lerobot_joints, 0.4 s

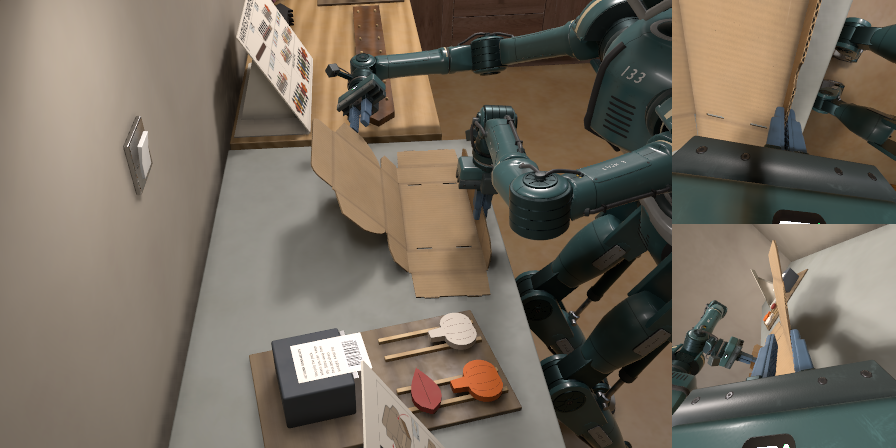R joints 58 36 -49 49 140 -81 -51, 591 -192 124, 7 99 -14, 76 -15 -63, 20. L joints 89 26 -97 118 82 -83 3, 357 45 47, 6 0 -100, -100 0 -6, 3. Torso joints 343. Base. Camera 605 1173 927, 3 -78 -62, -100 0 -5
{"right_j1.pos": 58.1, "right_j2.pos": 36.5, "right_j3.pos": -48.5, "right_j4.pos": 49.4, "right_j5.pos": 139.5, "right_j6.pos": -81.5, "right_j7.pos": -50.7, "right_grip.pos": 18, "left_j1.pos": 88.7, "left_j2.pos": 25.5, "left_j3.pos": -97.3, "left_j4.pos": 117.7, "left_j5.pos": 81.7, "left_j6.pos": -83.5, "left_j7.pos": 3.0, "left_grip.pos": 2, "t1.pos": 342.9, "forward.pos": 0.0, "left.pos": 0.0, "turn_left.pos": 0.0}

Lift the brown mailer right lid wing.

{"right_j1.pos": 61.2, "right_j2.pos": 37.9, "right_j3.pos": -52.4, "right_j4.pos": 49.4, "right_j5.pos": 131.7, "right_j6.pos": -85.4, "right_j7.pos": -59.6, "right_grip.pos": 13, "left_j1.pos": 88.6, "left_j2.pos": 25.6, "left_j3.pos": -97.4, "left_j4.pos": 117.7, "left_j5.pos": 81.7, "left_j6.pos": -83.3, "left_j7.pos": 2.7, "left_grip.pos": 0, "t1.pos": 342.3, "forward.pos": -0.1, "left.pos": 0.0, "turn_left.pos": 0.0}
